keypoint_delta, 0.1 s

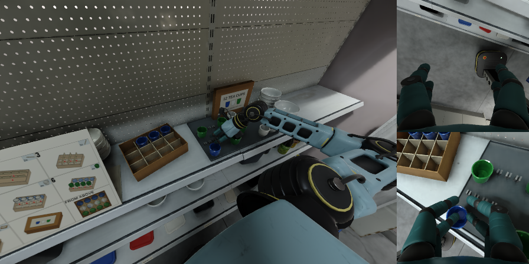R 82 445 436, -55 81 21, 56 18 81, 12, tips 18 -14 131, 19 14 131, -19 14 131, -19 -14 131. L -521 420 -161, 0 100 0, 74 0 67, 112, tips 19 66 131, 19 -66 131, -19 -66 131, -19 66 131. Base. Head -42 43. Camera 544, 0 69 73, 100 0 0

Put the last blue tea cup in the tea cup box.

R502523502503500503498498496i500500500m500500500r500500500 L500500500 B500500500
